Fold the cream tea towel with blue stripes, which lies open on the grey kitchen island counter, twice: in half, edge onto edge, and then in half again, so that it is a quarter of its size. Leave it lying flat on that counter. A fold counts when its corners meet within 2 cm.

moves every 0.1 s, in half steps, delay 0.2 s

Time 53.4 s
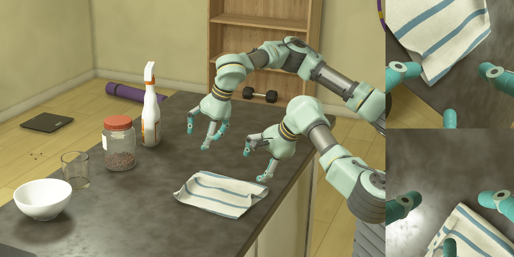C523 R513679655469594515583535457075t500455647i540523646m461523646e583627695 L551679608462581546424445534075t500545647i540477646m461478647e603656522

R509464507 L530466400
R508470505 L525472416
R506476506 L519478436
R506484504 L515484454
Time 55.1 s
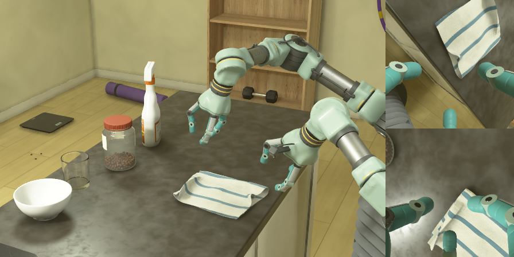C523 R511675646468594514585535462044t500471647i527515646m474515646e580624687 L559670581463581545424446535075t500545647i540477646m461478647e614653500

R467540391501486502500t500501500i498499500m502499500
R466542395501486504500t500505498i494497498m506496498
R470550411499488504500t500498501i502501501m499501501
R472558436499490503500i501501501
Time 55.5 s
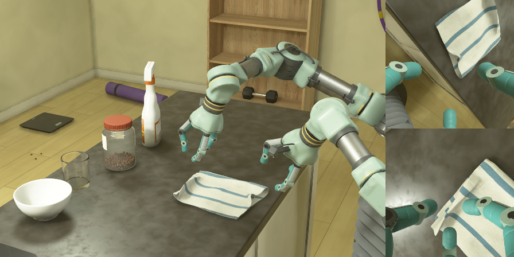C523 R505682629466593513588536469034t500475646i522513645m478513645e574627673 L559670581463581545424446535075t500545647i540477646m461478647e614653500

R477566466
R481566488
R481558500
R481546505
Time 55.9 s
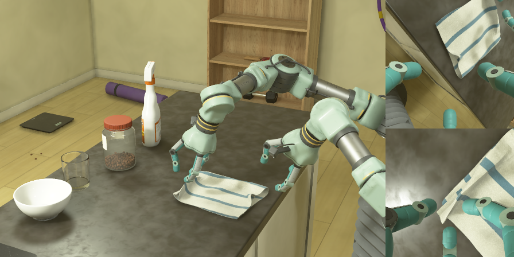C523 R499691617465593511589537474036t500474646i522513646m478513646e569633662 L559670581463581545424445535075t500545647i540477646m461478647e614653500

R481534507
R483524506
R487516505
R489510504
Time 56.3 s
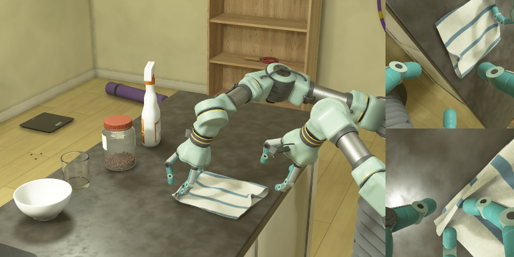C523 R496700617465593510589537474037t500473647i523513646m477513646e567639661 L559670581463581545424445535075t500545647i540477646m461478647e614653500

R492506503
R494504502
hold
R502496499
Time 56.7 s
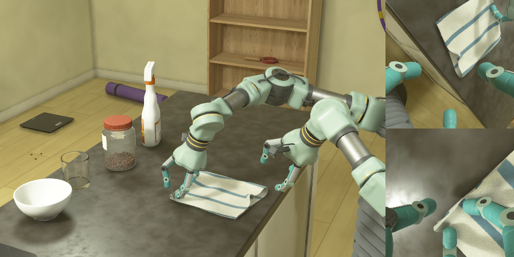C523 R493702618465593510589537474037t500473647i523513646m477513646e566641660 L559670581463581545424445535075t500545647i540477646m461478647e614653500

R503486501i501500500
R503470503
R508446510
R513426519500502500500
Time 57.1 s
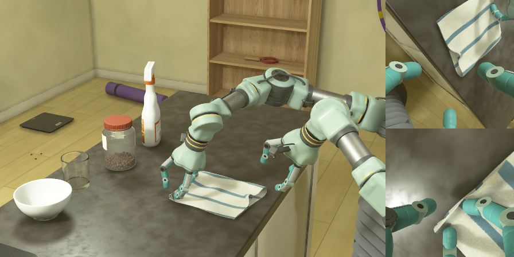C523 R493702618465593510589537474037t500473647i522513646m477513646e566641660 L559670581463581545424445535075t500545647i540477646m461478647e614653500

R528416543500504500500
R541414566499506498500
R553420587499508498500
R557428599499510496500
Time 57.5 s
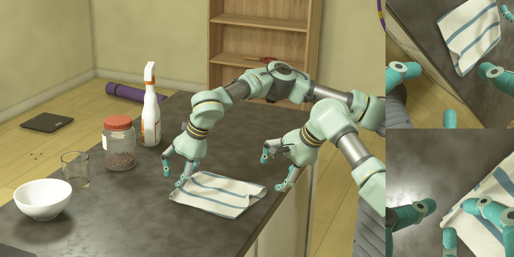C523 R494693621464593511589537473037t500473647i523513646m477513646e568636662 L559670581463581545424446535075t500545647i540477646m461478647e614653500

R559434600499510496500
R559438598501510496500
R553444587501508497500
R547452577501508497500
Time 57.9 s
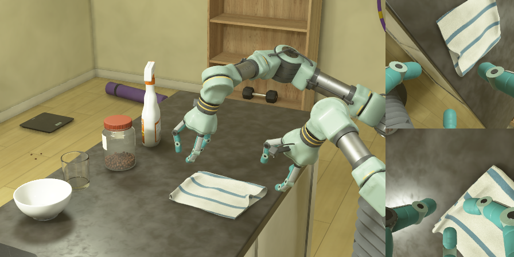C523 R502681636466593511588536469037t500473647i523513646m477513646e574628677 L559670581463581545424445535075t500545647i540477646m461478647e614653500

R539460560
R532468546499506498500
R521480529
hold
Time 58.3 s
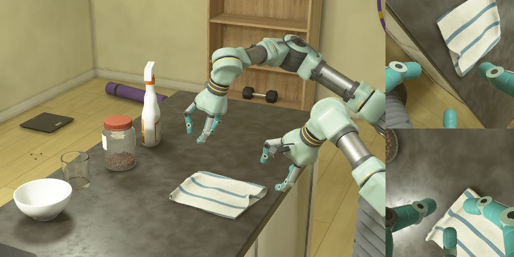C523 R510673649468594513587535465037t500473647i523513646m477513646e581624689 L559670581463581545424445535075t500545647i540477646m461478647e614653500

hold
hold
hold
hold
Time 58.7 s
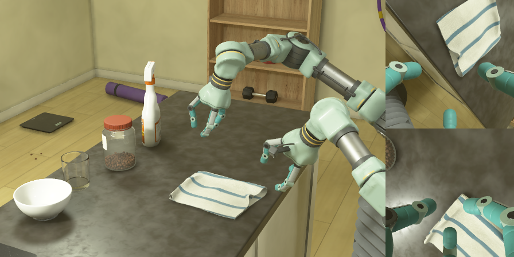C523 R512671653469594513587534464037t500473647i523513646m477513646e584623692 L559670581463581545424446535075t500545647i540477646m461478647e614653500

hold
hold
hold
hold
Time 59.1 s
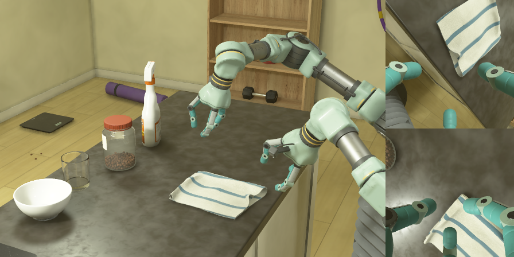C523 R512671653469594513587534463037t500473647i523513646m477513646e584623692 L559670581463581545424446535075t500545647i540477646m461478647e614653500

hold
hold
hold
hold
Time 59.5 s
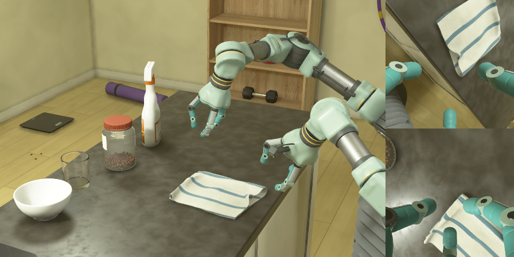C523 R512671653469594513587534463037t500473647i523513646m477513646e584623692 L559670581463581545424446535075t500545647i540477646m461478647e614653500

done
